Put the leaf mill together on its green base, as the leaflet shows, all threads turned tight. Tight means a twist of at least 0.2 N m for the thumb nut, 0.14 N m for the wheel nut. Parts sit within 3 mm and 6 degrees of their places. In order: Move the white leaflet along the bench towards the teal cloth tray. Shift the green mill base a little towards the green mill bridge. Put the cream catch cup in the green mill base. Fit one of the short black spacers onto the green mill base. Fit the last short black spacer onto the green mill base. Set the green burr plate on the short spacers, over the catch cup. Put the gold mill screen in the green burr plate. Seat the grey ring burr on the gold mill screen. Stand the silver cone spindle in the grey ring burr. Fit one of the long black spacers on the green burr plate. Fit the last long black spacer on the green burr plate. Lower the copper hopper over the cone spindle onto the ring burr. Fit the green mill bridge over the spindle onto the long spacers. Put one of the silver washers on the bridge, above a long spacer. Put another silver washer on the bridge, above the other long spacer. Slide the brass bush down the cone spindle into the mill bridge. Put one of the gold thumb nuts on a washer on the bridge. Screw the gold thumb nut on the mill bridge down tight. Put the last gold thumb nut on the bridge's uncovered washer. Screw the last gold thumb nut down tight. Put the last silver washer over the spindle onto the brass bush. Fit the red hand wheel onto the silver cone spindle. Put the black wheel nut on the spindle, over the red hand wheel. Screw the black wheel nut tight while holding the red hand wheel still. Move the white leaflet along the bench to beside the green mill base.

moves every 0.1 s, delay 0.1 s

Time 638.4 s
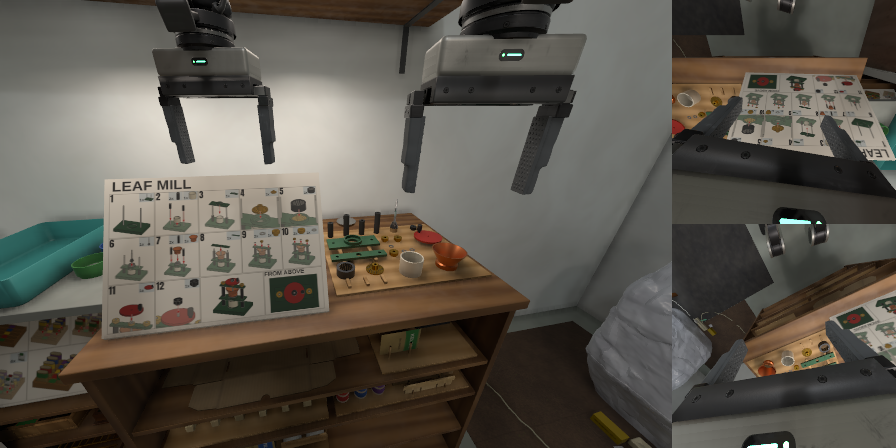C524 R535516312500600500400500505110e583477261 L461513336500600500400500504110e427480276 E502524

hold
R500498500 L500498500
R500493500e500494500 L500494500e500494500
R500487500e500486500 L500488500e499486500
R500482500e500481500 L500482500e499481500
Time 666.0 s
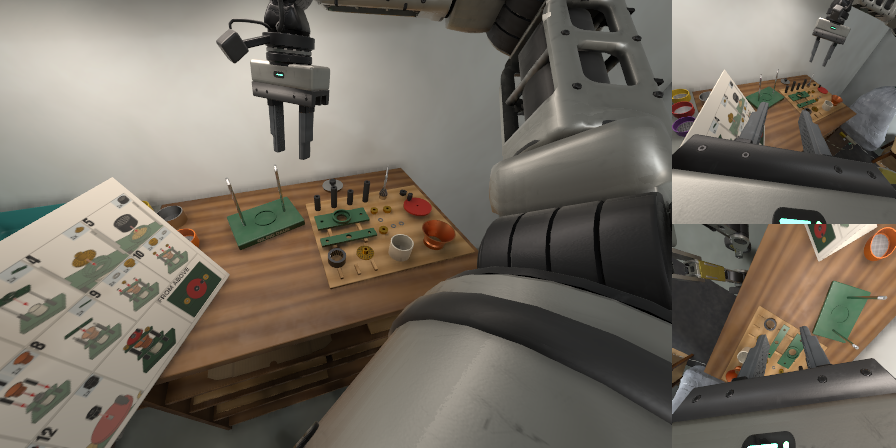C544 R480548346490598484415500553044e555499336 L418537277542526587590499457044e393532157 E456544

R495512514496518503500e504510503 L540494514510513495500
R494511514496518504500e503514505 L539494513510513495500
R493511514497518504500e504513504 L538495514509512494500
R493511514497518504500e504509502 L536496515508511494500
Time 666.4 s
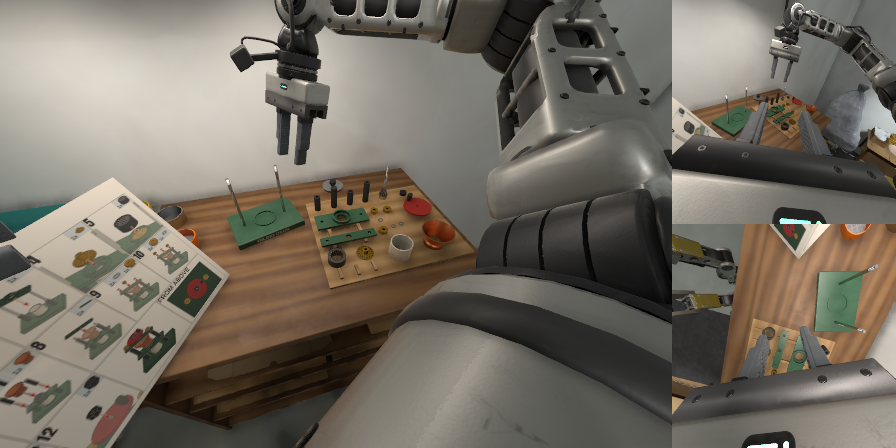C544 R478554352481596482433500574044e556504338 L436534283560509580580500440044e388538168 E456544

R492511514497518505500 L531499517507509495500
R493511514497519505500 L525503520505505496500
R493511515498518505500 L519508524503501497500
R493511515498518505500 L514512527501498499500
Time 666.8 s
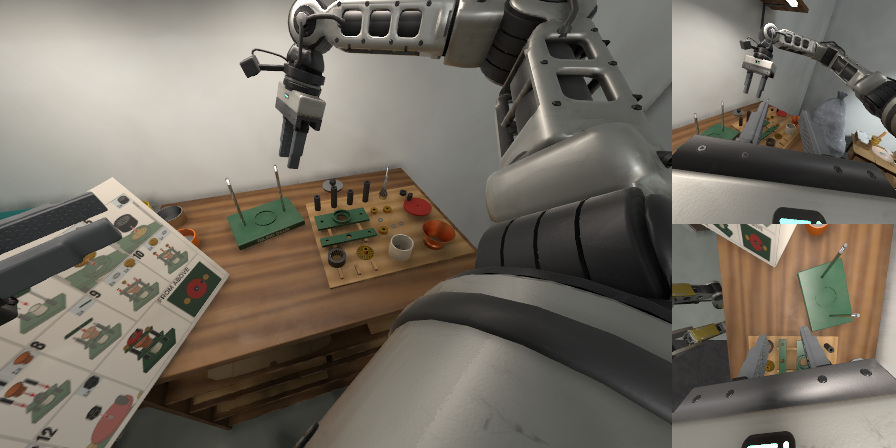C544 R475559358469594485456500590044e558507339 L449534292568498573573500432044e386547183 E456544

R493511515498518505500 L507515531499494501500
R493511515499518506500 L501519535497490502500
R493510515500518506500 L496523538495487503500
R493511516500518505500e504509501 L491526540494484504500
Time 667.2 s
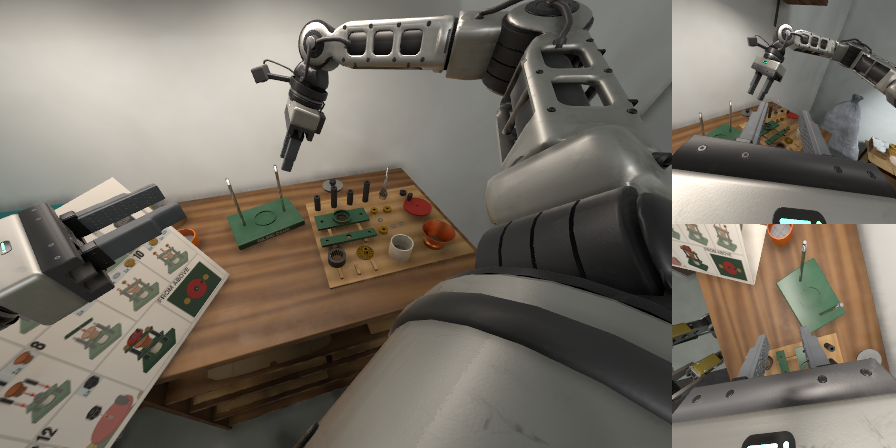C544 R471564366458590494486500599044e560511339 L451543308558502581581499442044e385543200 E456544

R494511516500518506500 L487527541494483504500
R494511516500518506500e504505500 L485528541493482504500e508462542
R494510516500518506500e501504501 L485529540492481503500e513467544
R494510516501518505500e500508502 L485529540492481503500
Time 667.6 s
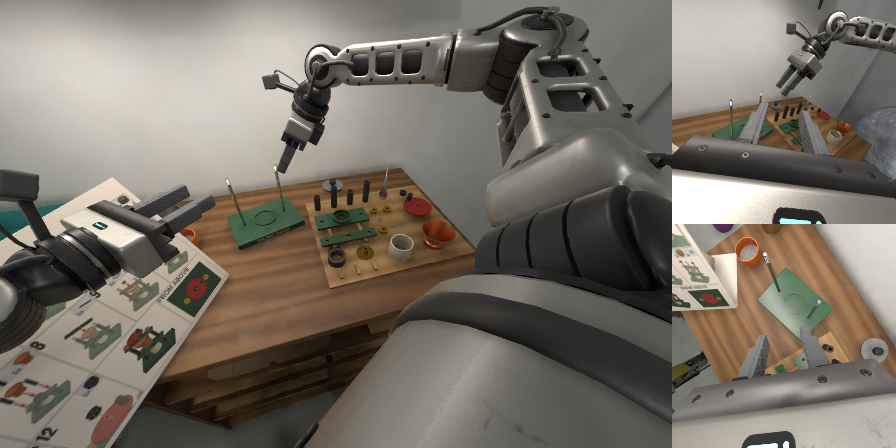C544 R469568372451587505511500599044e561513340 L447554324538511592592500462044e386530213 E456544

R494511517502518505500 L486528540492482503500
R494511517502519506500 L486528540491482502500
R495510517502519506500 L486528539491482501500
R495510516502517505500e497506502 L487528539492482501500
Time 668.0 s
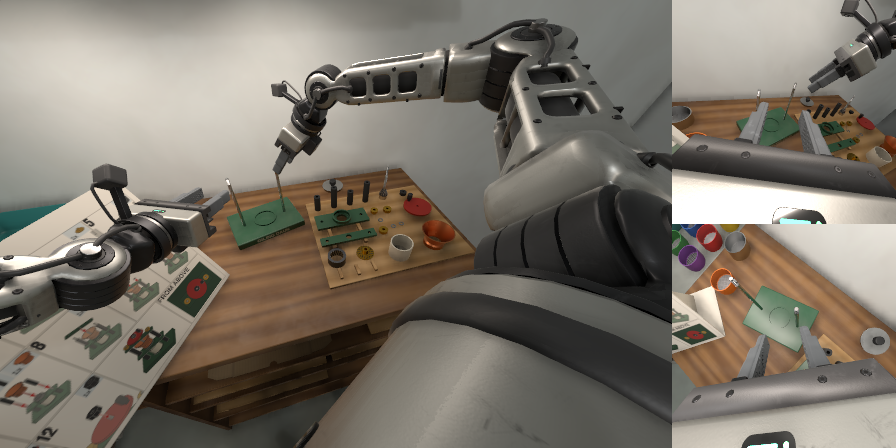C544 R466573380448582522538500592044e561516340 L441566342512524596599500487044e396522233 E456544

R496508513502514504500e495507503 L487527539492482500500
R497506509502511503500 L487527537492482499500
R499503504 L489522529493486499500
R500501501 L492515520495490499500
